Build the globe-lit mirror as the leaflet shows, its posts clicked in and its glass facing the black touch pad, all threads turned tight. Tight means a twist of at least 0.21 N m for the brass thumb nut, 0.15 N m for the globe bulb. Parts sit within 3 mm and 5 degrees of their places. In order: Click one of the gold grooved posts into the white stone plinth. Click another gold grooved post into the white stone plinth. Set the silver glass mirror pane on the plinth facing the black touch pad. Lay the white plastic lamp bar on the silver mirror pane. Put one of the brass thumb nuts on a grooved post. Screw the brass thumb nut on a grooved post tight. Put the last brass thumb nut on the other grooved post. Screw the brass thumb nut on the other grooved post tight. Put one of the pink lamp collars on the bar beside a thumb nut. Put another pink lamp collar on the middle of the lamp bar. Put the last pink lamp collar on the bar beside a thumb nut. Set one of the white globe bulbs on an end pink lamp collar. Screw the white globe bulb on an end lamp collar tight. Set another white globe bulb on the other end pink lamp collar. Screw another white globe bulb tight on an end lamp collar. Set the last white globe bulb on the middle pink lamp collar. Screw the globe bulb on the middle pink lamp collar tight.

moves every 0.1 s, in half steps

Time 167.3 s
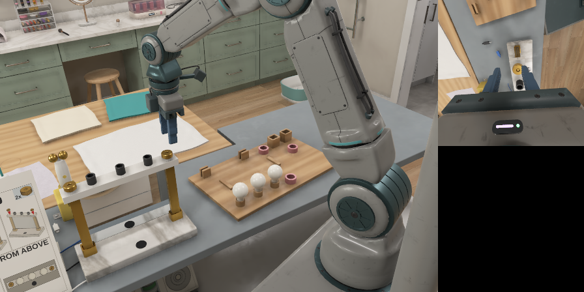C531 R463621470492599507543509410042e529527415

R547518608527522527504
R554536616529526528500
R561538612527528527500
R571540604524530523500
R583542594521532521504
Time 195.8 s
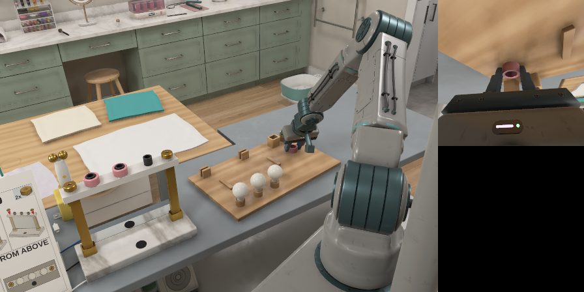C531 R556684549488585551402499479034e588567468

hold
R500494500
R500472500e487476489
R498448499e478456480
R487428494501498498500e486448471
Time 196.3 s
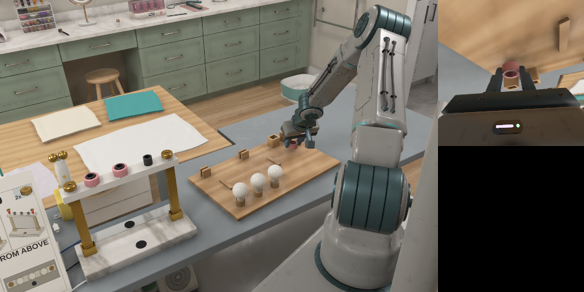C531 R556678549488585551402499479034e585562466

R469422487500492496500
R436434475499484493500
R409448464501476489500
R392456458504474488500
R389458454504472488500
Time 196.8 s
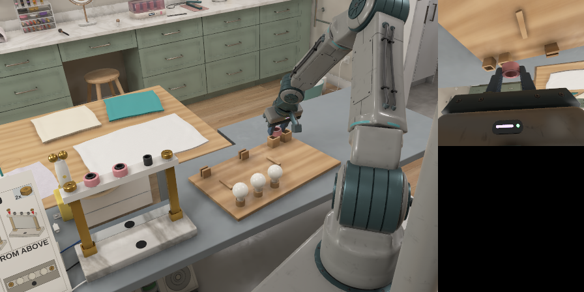C531 R537662542486585550407506464034e577550459

R392458451501470489500
R396458449501470489500e471476481
R398458441502470492500e474476480
R399456437502468492500e474474476
R404456433502466492500e474476476
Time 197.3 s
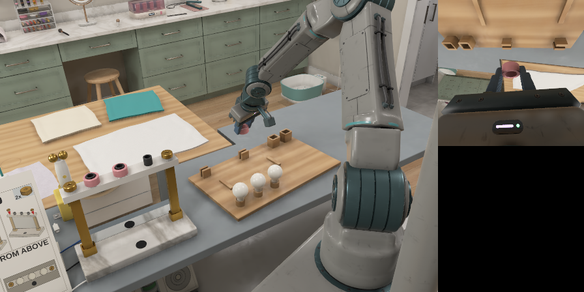C531 R508650527481586547422516440034e568543453

R407456430504466493500e478478476
R409456426503466495500
R409458422501466494500
R413458419500464496500
R415456415499464497500
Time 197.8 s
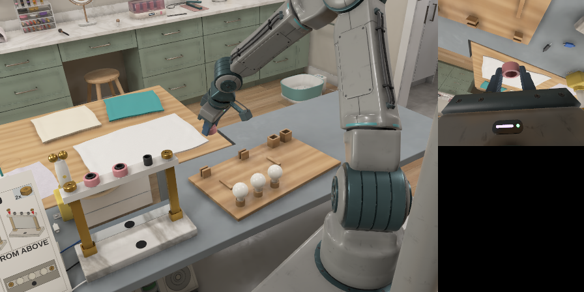C531 R484639507472586541446521419034e563537447

R419456411496464500500
R422458406493462501500e511504505
R427460404491462505500e518512518
R431460399488462507500e527534540
R434458394484462510500e533558565
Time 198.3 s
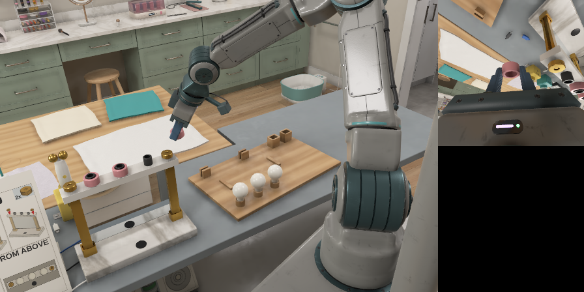C531 R463627481458588524477515404034e565539449

R439458394482462509500e525576577
R443464398482464509500e507582577
R449476408484468510500e491576564
R467502439489480508500e484550541
R485526472494490504500
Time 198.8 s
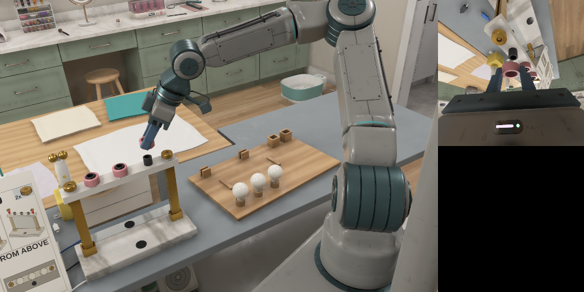C531 R449620457448585498505501400034e566556465

R495524491
hold
hold
hold
hold
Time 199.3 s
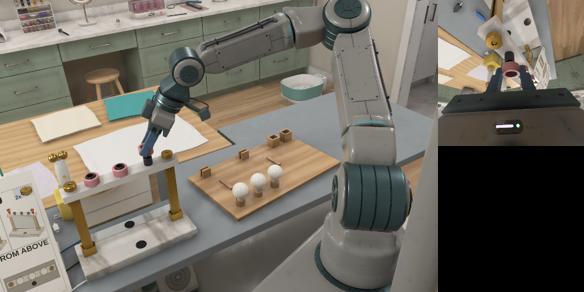C531 R449623456448585497507500400034e565558467

R501504503
R501508503
R501512503
R500512500
R500512500
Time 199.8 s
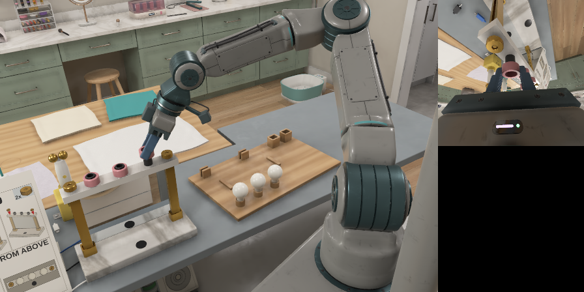C531 R449626456448585497507500400034e565559467

R500512500
R500510500
R500510500
R500512500
R500512500
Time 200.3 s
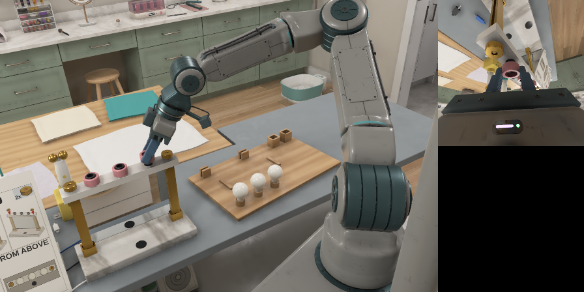C531 R449629456448585497506500400034e565559468

R502512501
R502510501
R500510500
R499512497
R501512498
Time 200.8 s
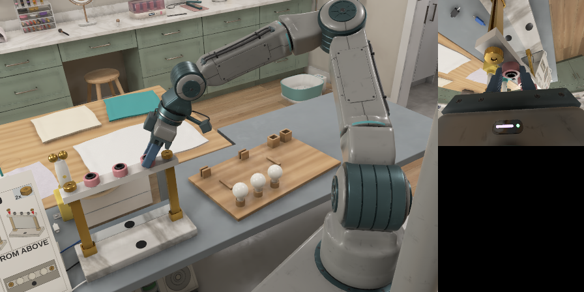C531 R449632456447585497507500400034e564560468

R500500500
hold
hold
hold
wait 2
R502500501500500500512
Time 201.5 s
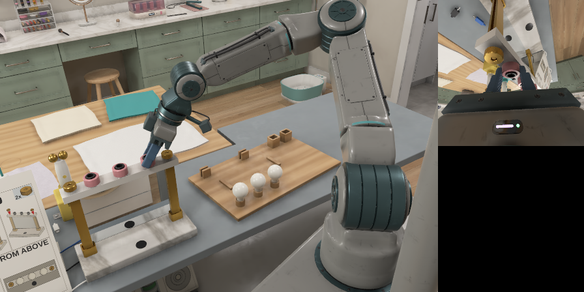C531 R449632456448585497507500400034e564560468

hold
hold
hold
R513476500
R528450503500500500505
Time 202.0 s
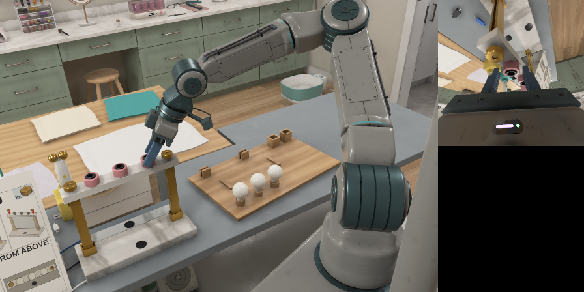C531 R450630456448585497507500400046e565559468

R537430502e549498495
R534424503500500500509e547512503
R521434503e530510502
R508448502e512508504
R501472498e502508505
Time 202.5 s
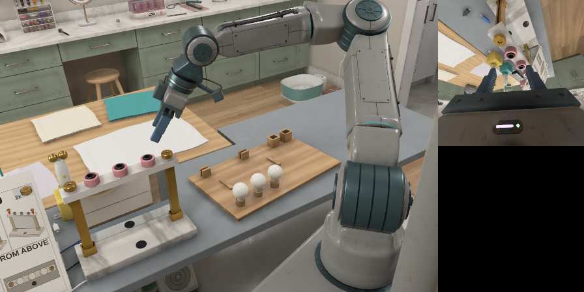C531 R457611457447585497507500400060e575560467

R498490499e498504504
hold
hold
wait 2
R502502501
R504506502497506496500
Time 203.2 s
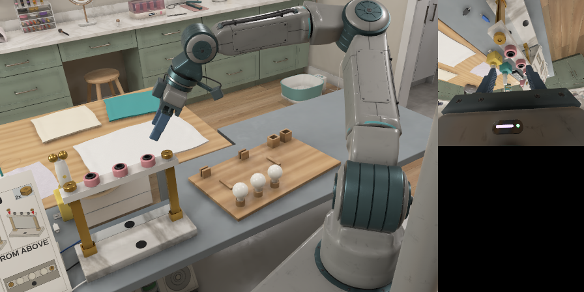C531 R457611457448585497507500400060e575560468

R512516504494514490500
R520524505488524483500
R532534507485536477500e488462474
R541538511483548471500e485450463
R553540515483560467500e483446458
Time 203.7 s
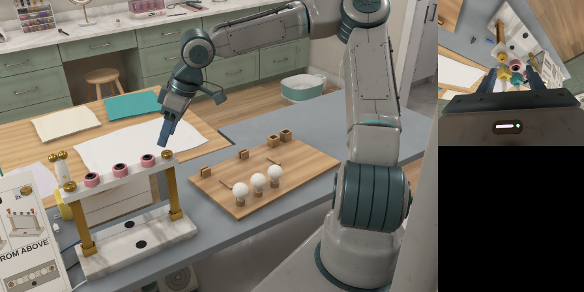C531 R463619459462593499479490403060e573553462

R562538519482572464500e479444452
R573532523483584463500e476440444
R582522525487594463500e476438435
R588512525491600464500e476438430
R588504525493608470500e476440426
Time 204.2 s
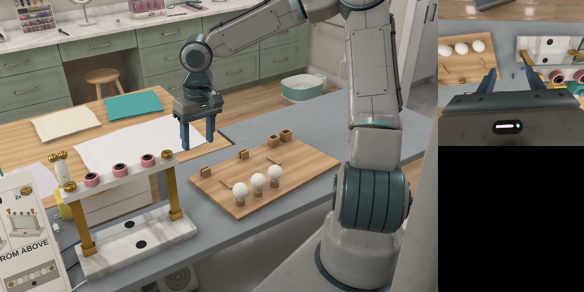C531 R483626464495600501413496450060e567537447

R586502525496616476500e479446425
R582498525500620482500e482454424
R577490525502620487500e483460425
R571482524504618493500e485464426
R565476523506612496500e486468429
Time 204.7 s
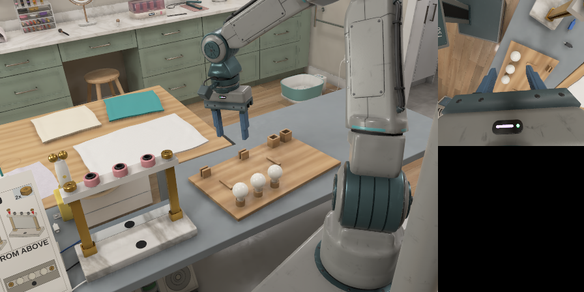C531 R504625471507600496417508555060e562525427

R558472522508602497500e486474433
R551470518509592500500e490480439
R543470517507580504500e493484445
R535472515506568505500e493488454
R525478512506552505500
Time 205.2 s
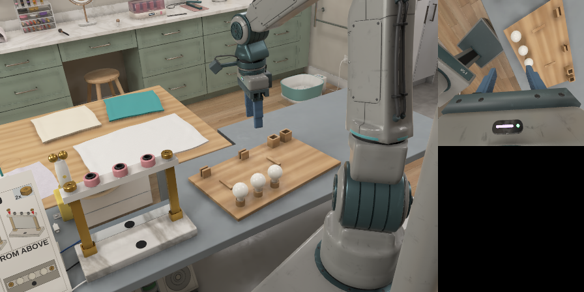C531 R517618475502600498478503598060e560520411

R516484508505536503500
R512490504502520501500
hold
hold
hold
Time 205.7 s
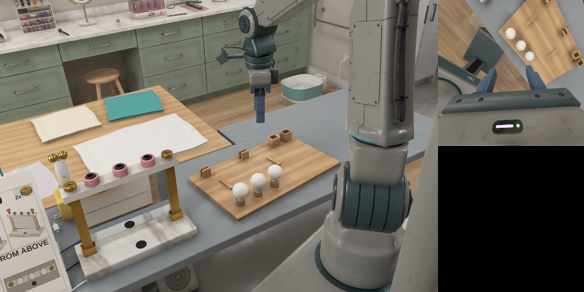C531 R520615477500600500502500600060e559519407

hold
R498504499
R489526499
R478554500
R468580502
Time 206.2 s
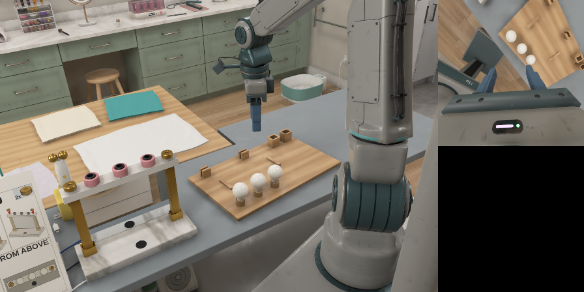C531 R517622477500600500501500600060e560520412

R462596501502500501500
R459604498
R459604498
R465600498502498501500
R476594499
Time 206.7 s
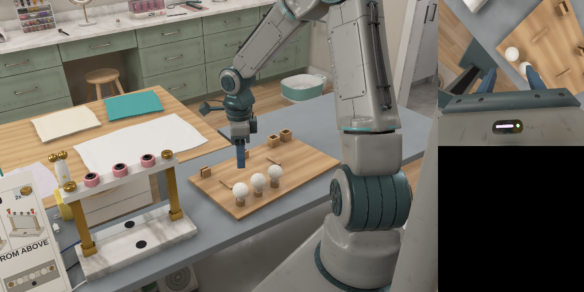C531 R507650477500600500501500600060e555528434

R487576498
R496554498
R501528498
hold
R500500500
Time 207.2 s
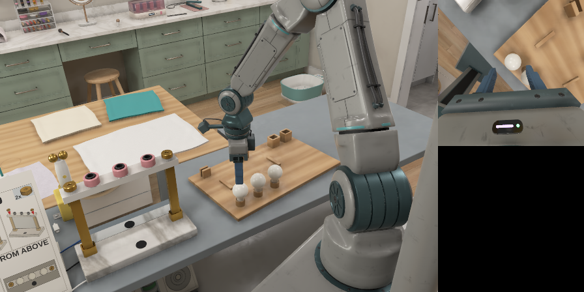C531 R506660476500600501501499600060e550534442

hold
R499504502
R503526504
R505550507
R504562506
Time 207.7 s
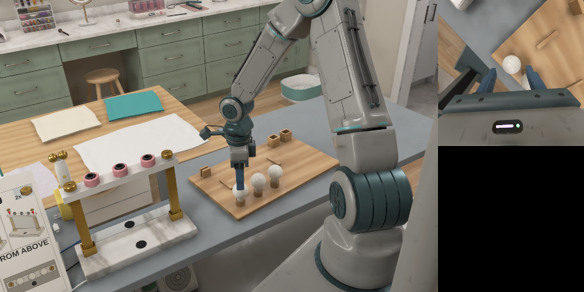C531 R506667477500600501501499600060e549537445

R501562503
R500554500
R500544500
R502526501
hold
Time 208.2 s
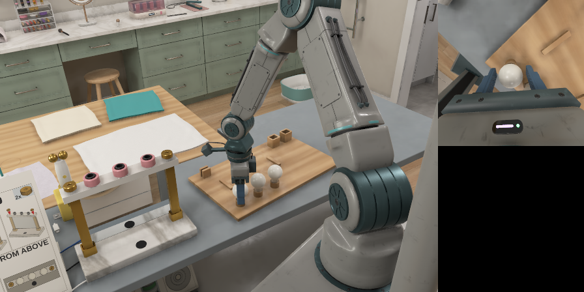C531 R506679478500600501501499600060e543544452

R501500498499500502500
hold
hold
R500500500500500500480
hold
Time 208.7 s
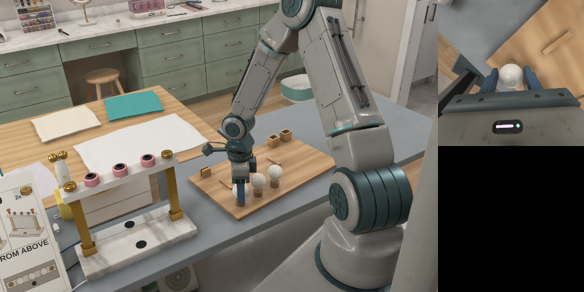C531 R506679478499600500501500600043e543544452

hold
hold
R500494500
R500472500
R500448500
R499430502
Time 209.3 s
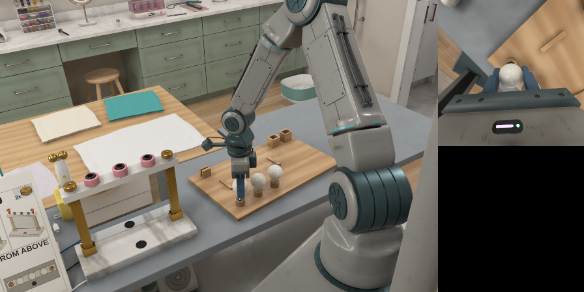C531 R506673478499600501501499600043e546540449

R494422504502498501500
R467424517512484504500
R436430531522468509500
R408442542530456511500
R394450548538448514500
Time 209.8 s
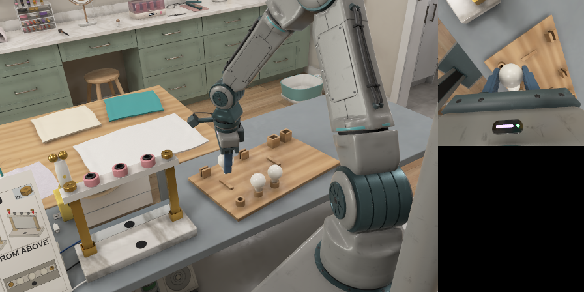C531 R494654484492599514481485597043e548532439

R386454546539442515500e474498489
R383450538539438512500
R383448525536434509500
R382444509534432503500
R385442490531428495500
